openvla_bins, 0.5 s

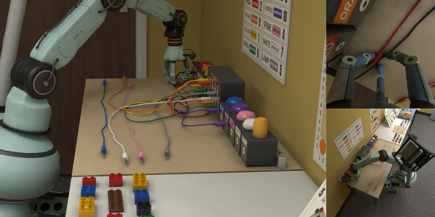R 51 -106 2170, 3 96 28, -95 11 -28, 31, tips 0 -24 147, 20 11 145, -21 12 146. Base. Camera 1292, 1 -96 -29

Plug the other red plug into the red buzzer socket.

128 128 128 128 128 128 46 128 129 128 127 127 128 133 126 128 128 128 128
